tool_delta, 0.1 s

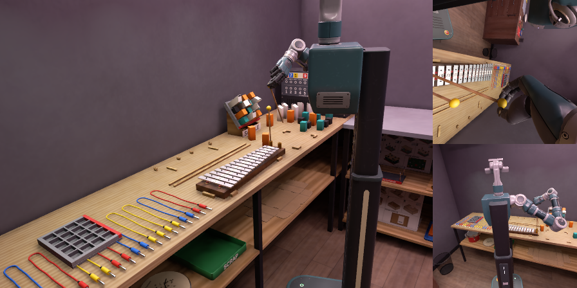R 237 302 1629, -75 65 9, -3 10 -99, 17, tips 15 30 125, 24 62 125, 6 61 126, -10 43 56, -22 42 51. Base. Camera 670, -2 34 94, 100 6 0

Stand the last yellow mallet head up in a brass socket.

R535504526501501500485t502509498i499494498m500497499r500499500l500500500 B500500500
